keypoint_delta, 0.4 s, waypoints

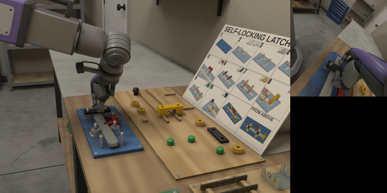R -132 345 801, -7 100 -5, -35 3 94, 6, tips 18 29 104, 18 66 105, 7 33 70, -7 29 65, -17 31 56. Base. Camera 376, 1 35 94, 100 -3 0

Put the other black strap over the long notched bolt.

R540469486494499492501499513t499494500i499506500m500502514r499502509l499500509 B500500500
